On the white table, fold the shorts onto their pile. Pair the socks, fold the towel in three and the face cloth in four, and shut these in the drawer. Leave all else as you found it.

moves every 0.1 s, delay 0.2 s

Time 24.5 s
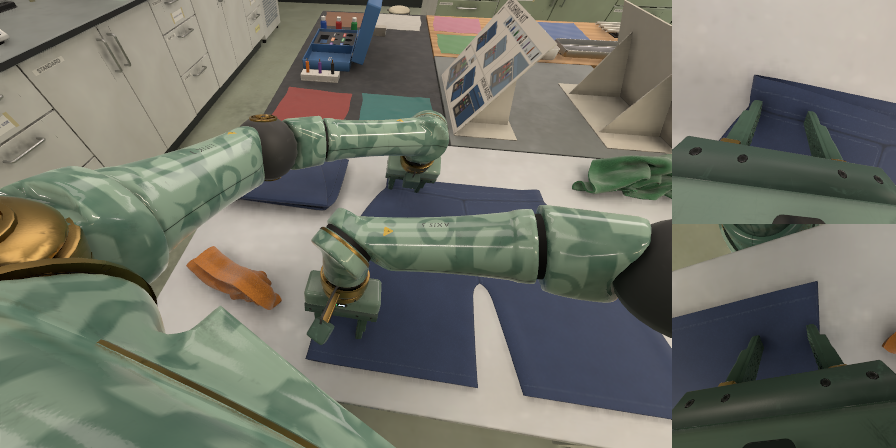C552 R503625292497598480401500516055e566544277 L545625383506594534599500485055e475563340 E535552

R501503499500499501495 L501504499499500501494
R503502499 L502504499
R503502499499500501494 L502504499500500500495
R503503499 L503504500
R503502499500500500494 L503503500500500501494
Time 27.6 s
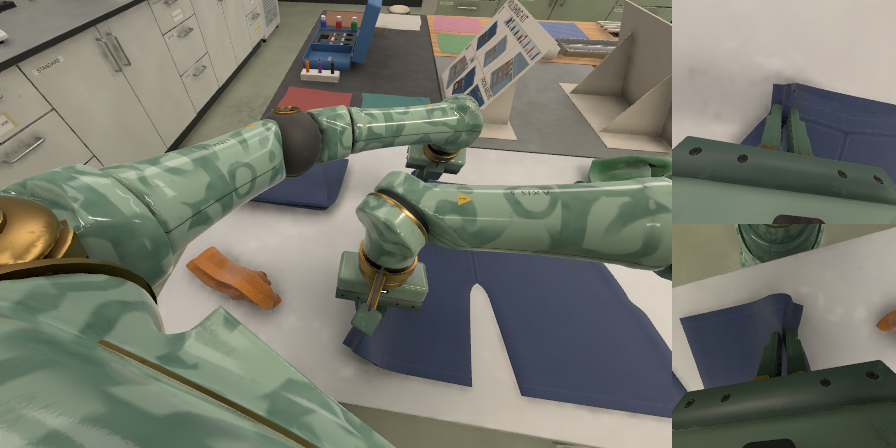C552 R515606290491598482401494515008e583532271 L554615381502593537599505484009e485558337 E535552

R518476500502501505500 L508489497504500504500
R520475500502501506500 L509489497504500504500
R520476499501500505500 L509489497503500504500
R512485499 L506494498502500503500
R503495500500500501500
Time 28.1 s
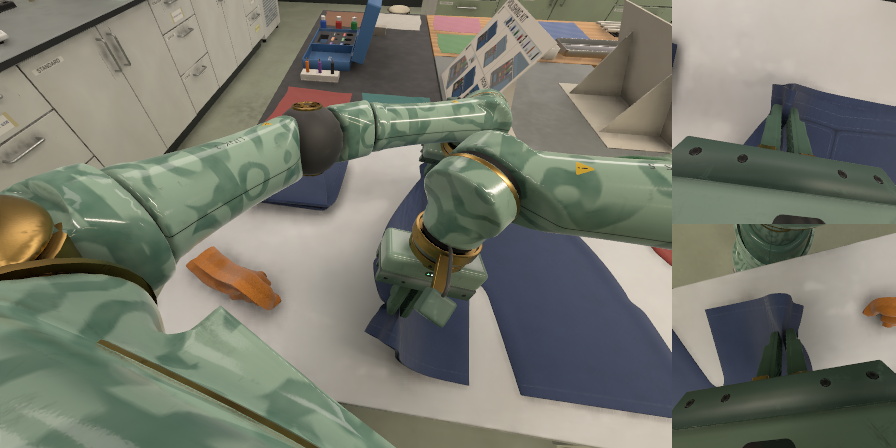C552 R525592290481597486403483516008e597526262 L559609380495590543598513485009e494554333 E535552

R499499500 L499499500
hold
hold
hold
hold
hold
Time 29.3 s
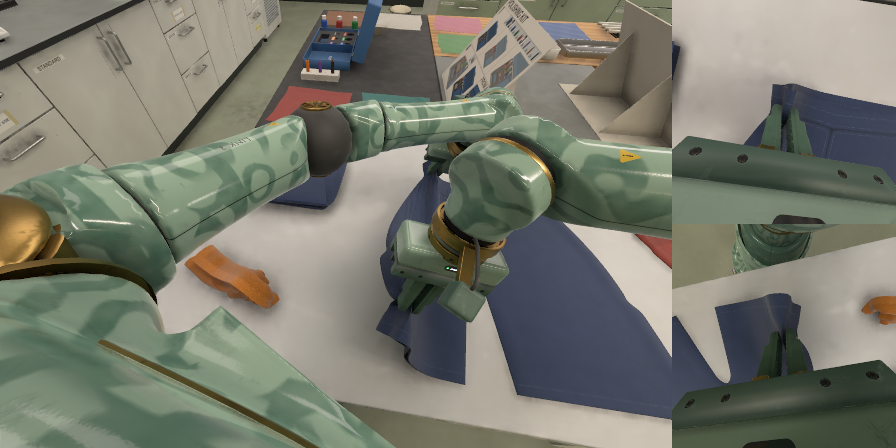C552 R526591290480597485403483516008e599525261 L560608380494590544598514485009e495554332 E535552

B515451520
B517445523
B518440524
B519438525
B519437526
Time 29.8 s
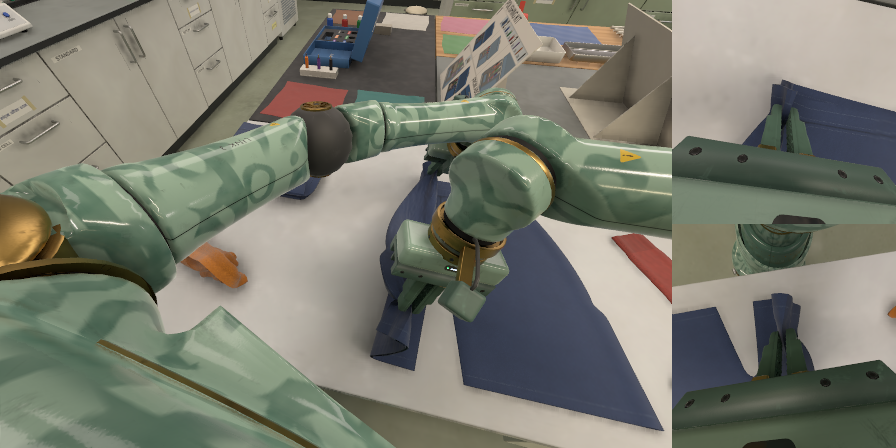C552 R526591290480597486403483516008e598525261 L560609380494590544598514485009e495554332 E535552

B519438525
B518442524
B516447521
B514454519
B512463515
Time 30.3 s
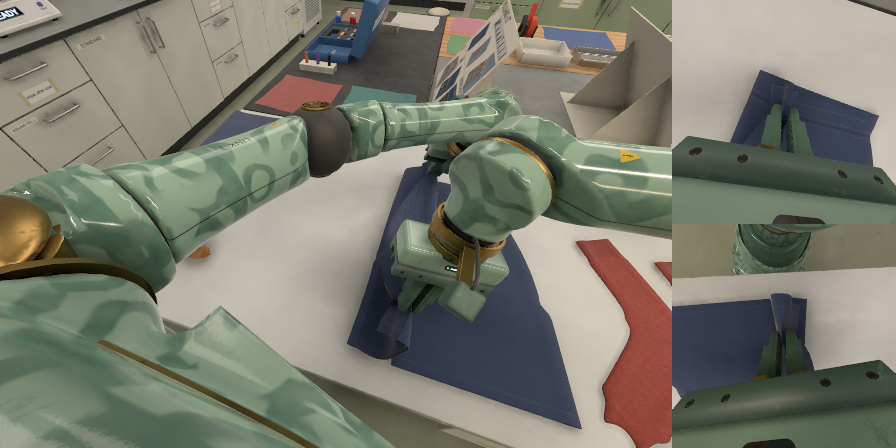C552 R526591290480597486403482516008e595525261 L559609380494590544598514485009e492554333 E535552

B509472511
B505482507
hold
hold
hold
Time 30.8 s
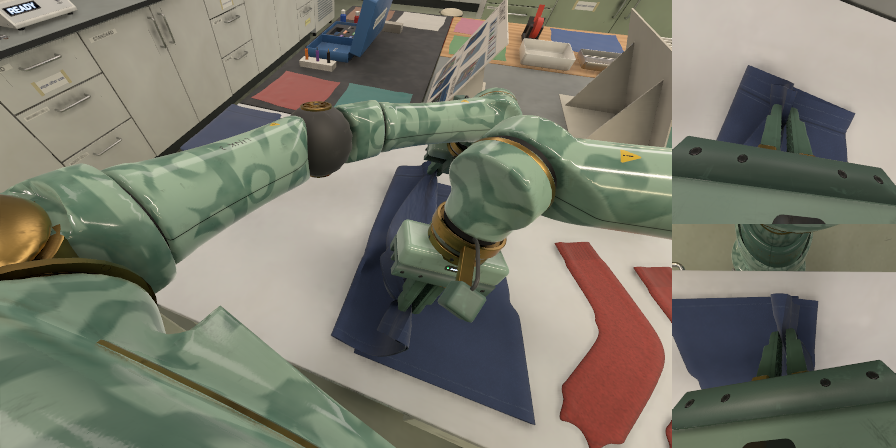C552 R526591290480597486403482516008e597525261 L559609380493590544598515485009e494554332 E535552

hold
hold
hold
hold
hold
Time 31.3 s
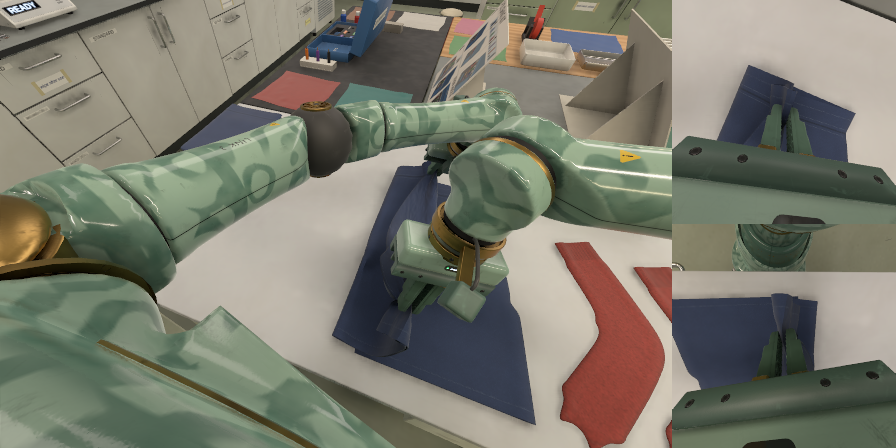C552 R526591290480597486403482516008e598525261 L559609380494590544598514485009e495554332 E535552

hold
E488501
E461504
E430507
E407509
E402509
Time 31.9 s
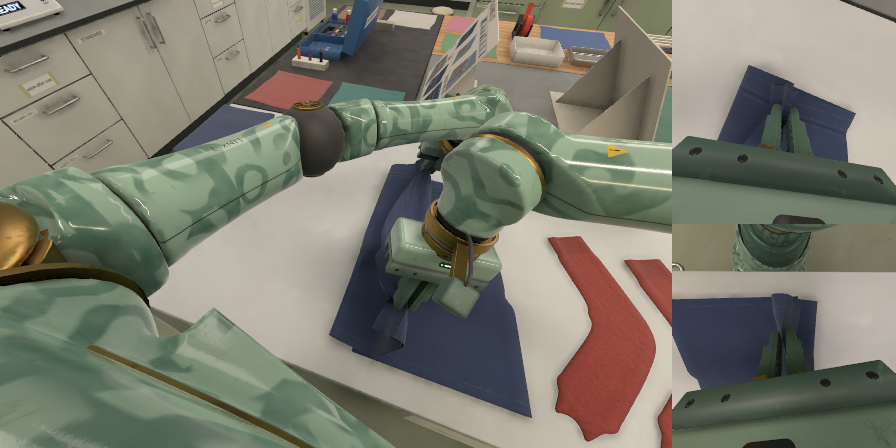C553 R521591292481597484402482507008e595525270 L547609385490590543599514494009e486554331 E530553

E419508
hold
hold
hold
hold
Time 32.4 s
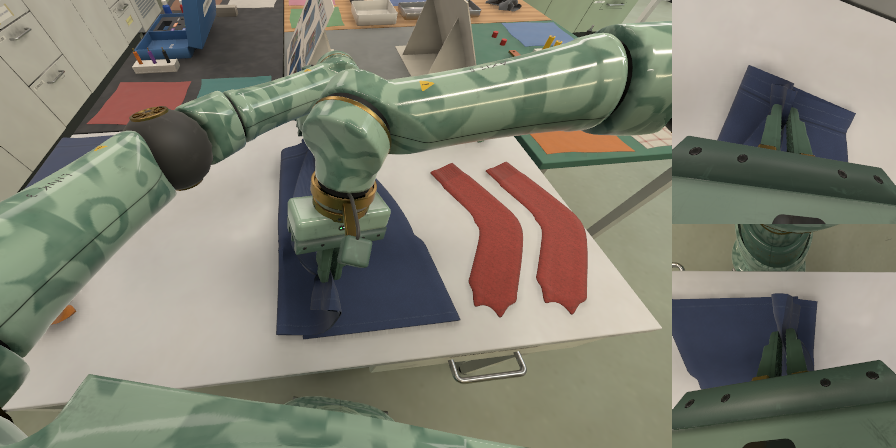C555 R498591296489597478407482468008e574525305 L484608391473590536593514533009e450553318 E507555

hold
hold
hold
R511503500501502505500 L503500500502501502500
R522506501502505510500 L506502500503503504500
R527508502502506512500 L508503500503503505500
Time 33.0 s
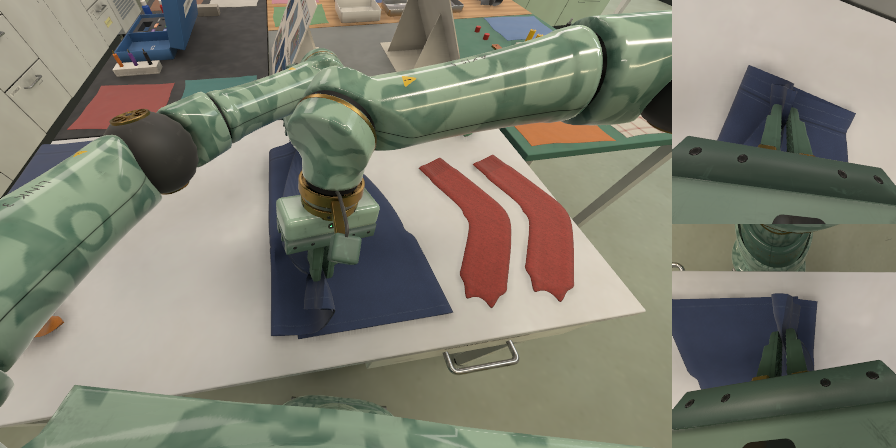C555 R498591296487597478408480466008e577526306 L481608391472589536592515536009e449553317 E505555

R525508502502506511500 L508502500503503505500
R522509502502505511500 L506503500504503505500
R521510502502505511500 L504503500504503505500
R521510502502506511500 L506504500503503505500
R519510502502506511500 L506504500503503505500
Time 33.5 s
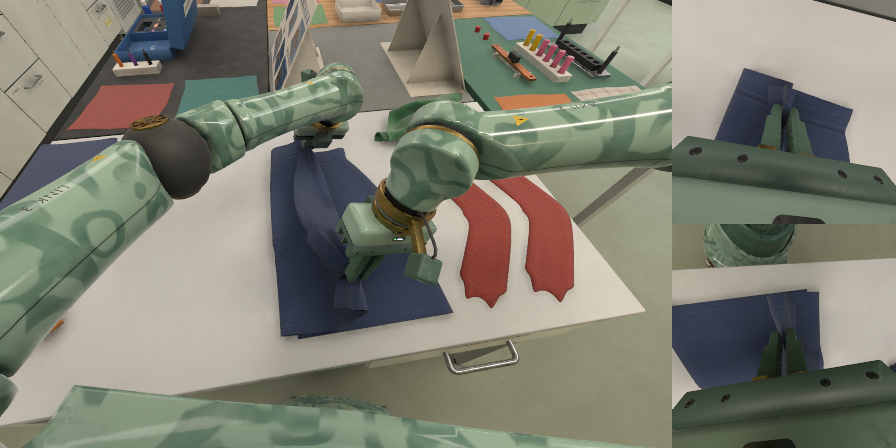C555 R511596298464592485411461475008e602535297 L484610391466584543593522531009e453555316 E505555

R518510502503505511500 L505503501504503505500
R517511503503505510500 L504504501504503505500
R516512503501504506500 L504504501
R516514502500501502500 L504505501
R515515502 L504506500
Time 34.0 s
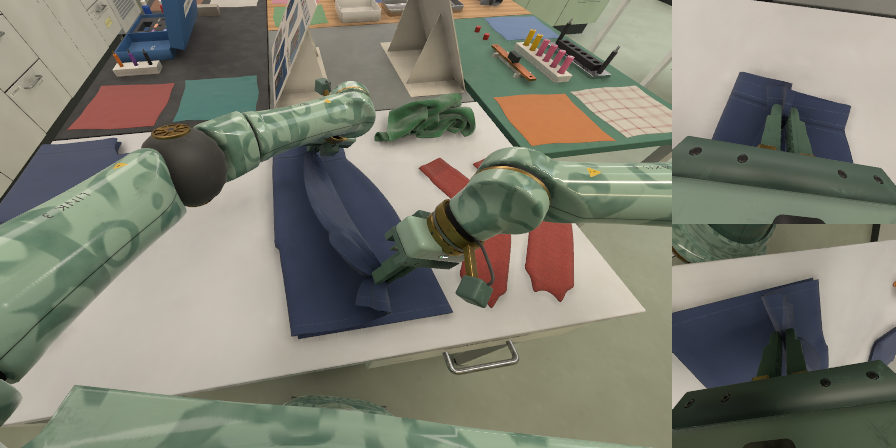C555 R520602300447585492418447481008e616543286 L486613392461578549592528528009e456557315 E505555

R515515502 L503506500
R515516501 L504506500
R514517501 L504507500
R512517502 L503507500
R511518502 L503507501
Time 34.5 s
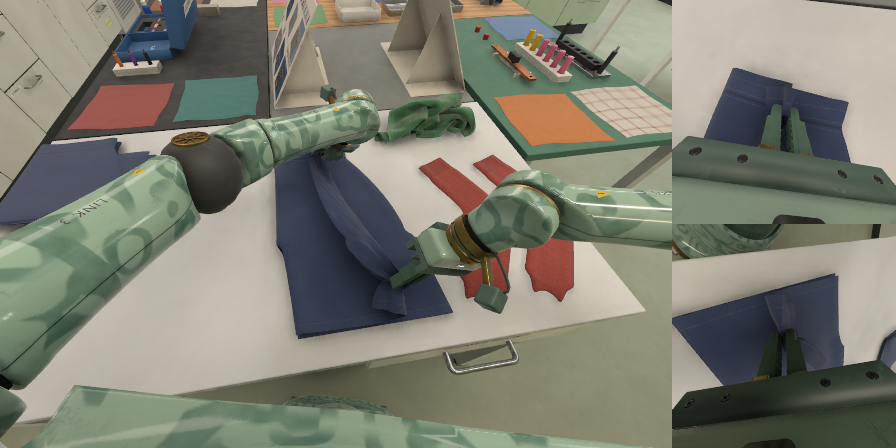C555 R528611301446584492418446481008e622547279 L489616392461578549592528528009e461558313 E505555

R511519501 L502507501
R509517501 L502506500
R505511500 L501504500
R502503500
hold
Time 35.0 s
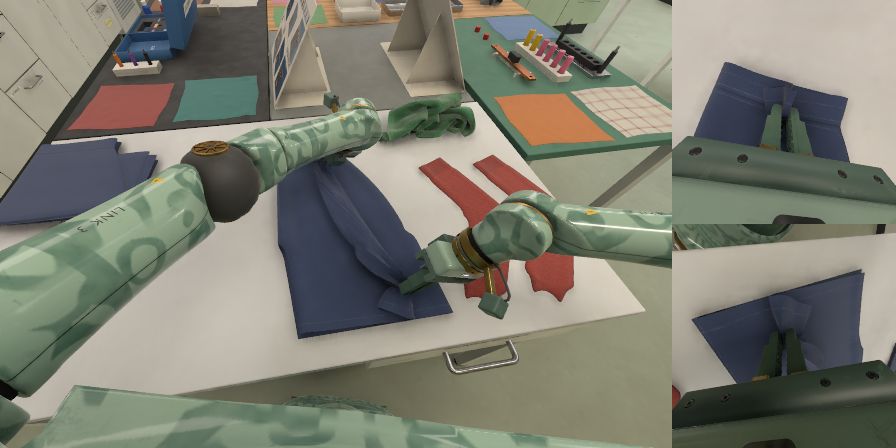C555 R533621302446584492418446481007e624551275 L490620392461578549592528528009e467559311 E505555

hold
hold
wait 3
R500501499501500494497 L501500500501501497506
R501502499502500489503 L502501501502501494510
R501502500502500487500 L501501501502501492500
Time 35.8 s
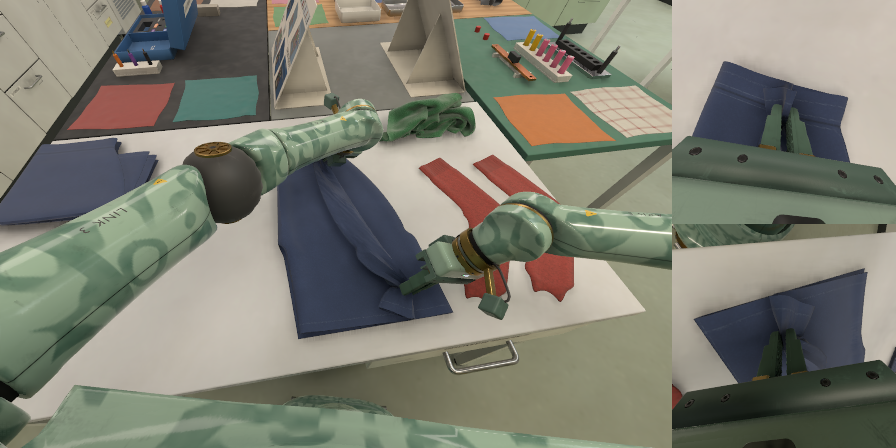C555 R533621302449586492416449481006e623550277 L490620392463578550592526528009e465560311 E505555

R501502500502500486505 L502501500502501491497
R502501500502500486500 L502500499502501492500
R503501500502500486505 L502500500502501492505
R503500500502500486500 L502500500502501492500
R503500500502500486505 L502500500501501492507
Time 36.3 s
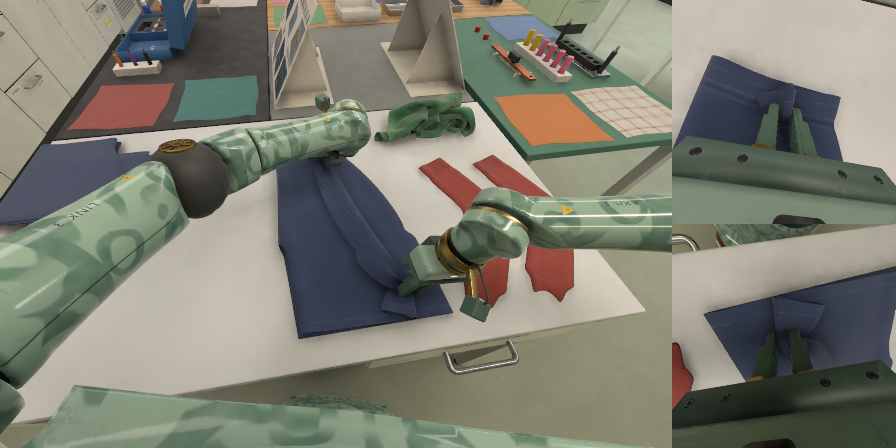C555 R535622302470595496407470479021e618547284 L491621392474581553595512528016e456561313 E505555

R503500500502500486500 L502500500501501492500
R503501500502500487500 L503500500502501492500e485499502
R503501500501500492500 L504500500502501494500
R504500500 L506500500501501495500
R508500501 L510500500500501496500
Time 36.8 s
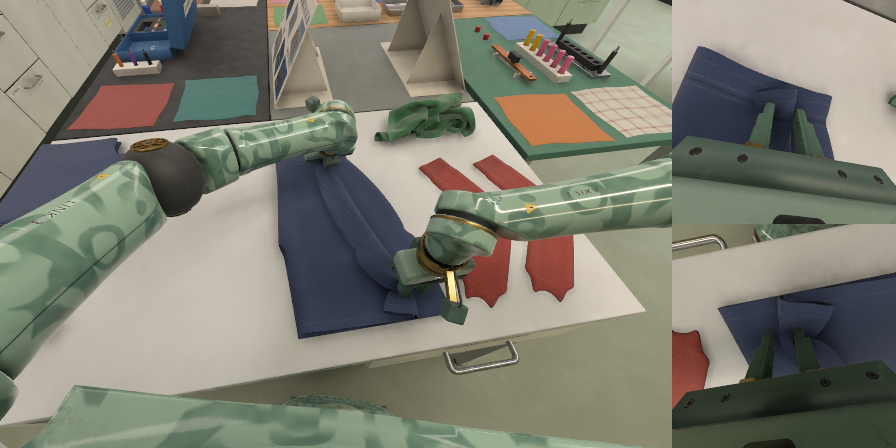C555 R537622303495600500402495479026e606542294 L493621393488582556597496526026e447561315 E505555

R511500501 L512499501500501496500
R514500501 L514499501501501496500
R516500502500500500503 L516500502501501497500
R518500502 L518500502501501497500
R519500502 L519500502501501496500
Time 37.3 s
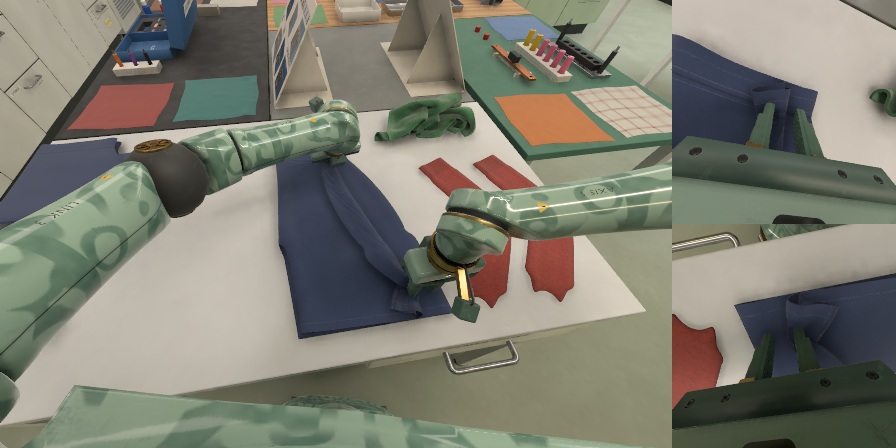C555 R543622304495600500402495479029e611541291 L500621394495582557596489524026e451562314 E505555

R518500502 L518500501501501496500
R518500502 L517499501500501496500
R517500502 L517499502500501496500
R516499502 L515499501501501496500
R514499502 L512499500501501496500
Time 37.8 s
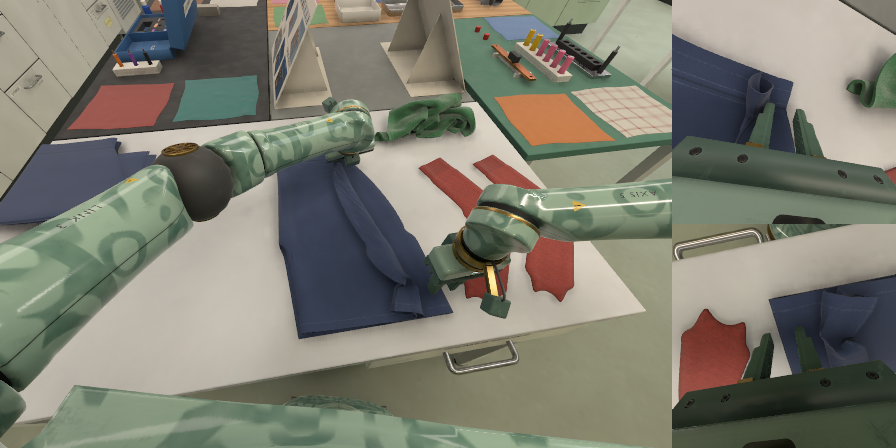C555 R553623305495600499402495479029e618539284 L510621395502582558596482522026e459561313 E505555

R511498502500500500504 L509498500501501497505
R509493502 L506495499
R508487503500500499504 L505489497500500499505
R506477505 L504481495
R504468507500500500503 L503474493500500500505e488488506
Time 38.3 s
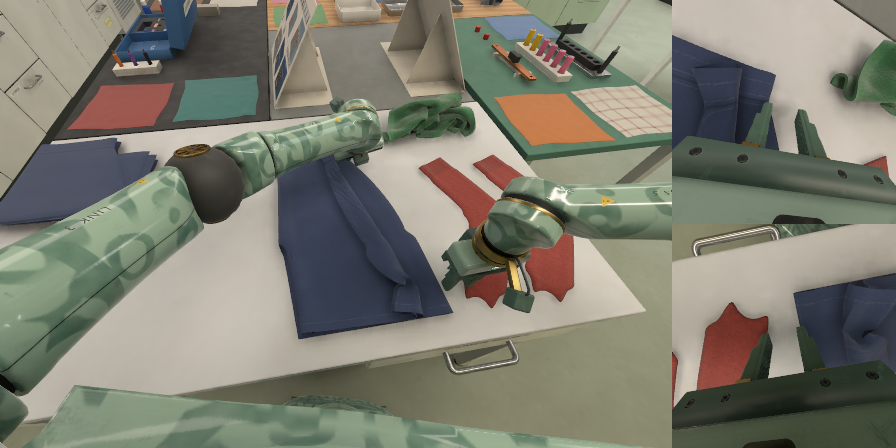C555 R559620306495600499402495479037e622536279 L514619395506581559595478521035e460561312 E505555

R503463508 L503470491e487486507
R503463507 L502470490e488488506
R501477504 L501481494e493493503
R500492501
hold
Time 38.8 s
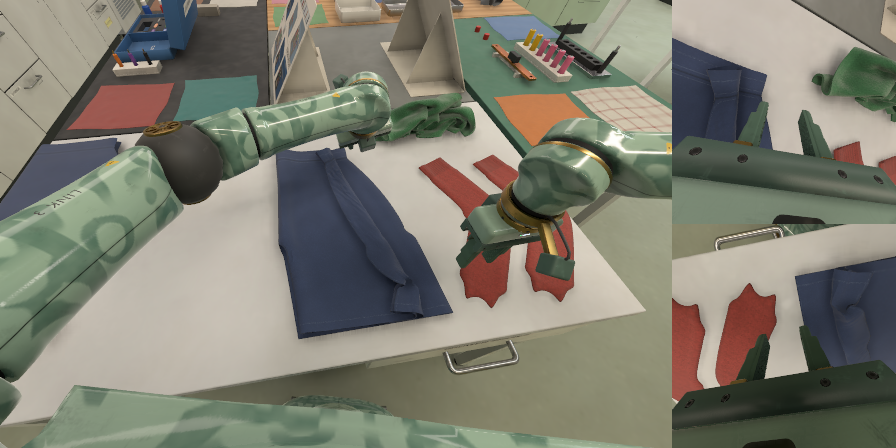C555 R561603310495600500402495479040e624529277 L516606391506581559595478521040e455556315 E505555

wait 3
L500499499
hold
hold
R495501502500505499504 L487499489499506501500
R490502504500511499509 L474500478498513502504
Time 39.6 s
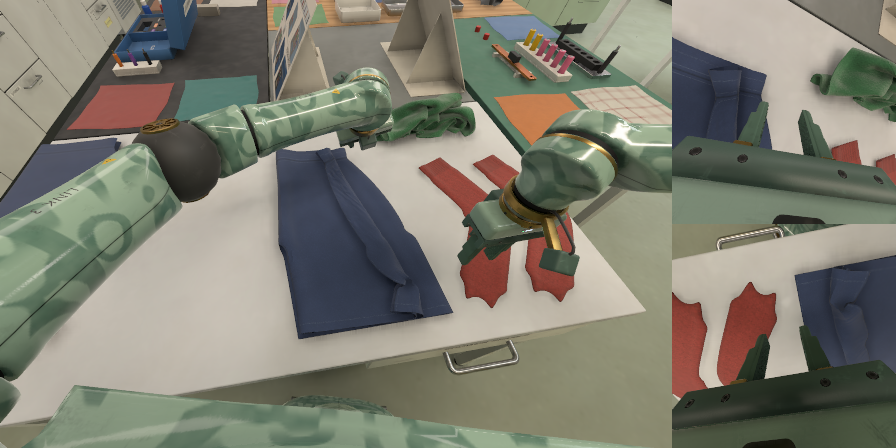C555 R561603310495600499402495479040e624528276 L516605390506581558595478521040e455555315 E505555

R486502505500513499500 L467501475498516503500
R486501506500513499504e488499514 L468501475498516503500
R487502507500513499500 L471502475497516503500
R486503507500512499504 L472502475497516503504
R485503507500512499500 L473502476497516503500e461495491
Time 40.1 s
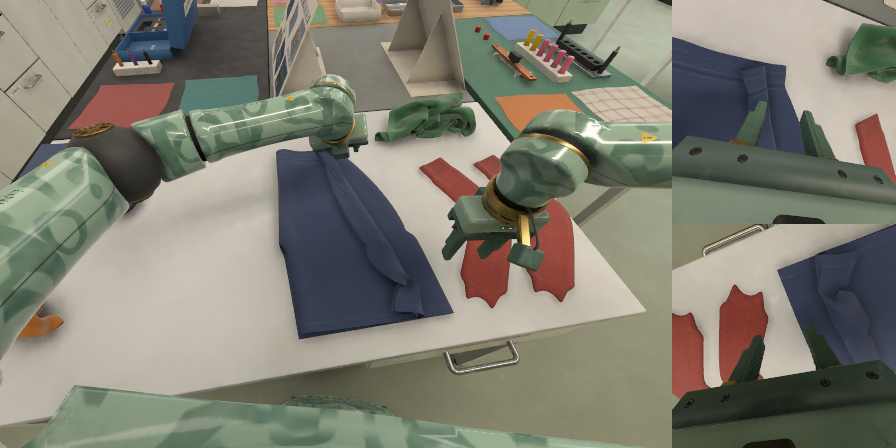C555 R556604312497600500400497496053e620528282 L504605381515582555598482501044e433557316 E505555

R484503507500513499504 L475502476497516503500
R484502508500513500500 L477502477497517503500
R484503507500512500505 L479503478497517504505
R484503508500512499500 L482502479497516503500
R483504509500513499504 L484502479497516503500
